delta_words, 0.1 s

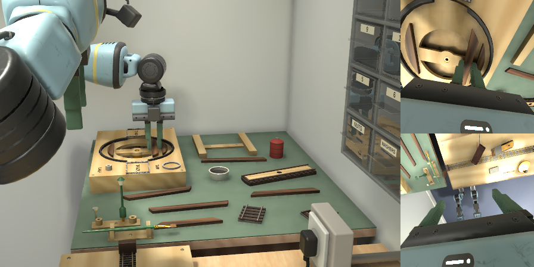R -181 197 720, 0 100 0, 17 0 -99, 110. L -127 460 1315, 0 100 -1, 99 1 13, 16. Base. Camera 1316, 0 31 95, 100 0 0

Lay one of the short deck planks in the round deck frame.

R right 0 L right 6 down 1 away 1 tipaway 0 close 4 B500500500
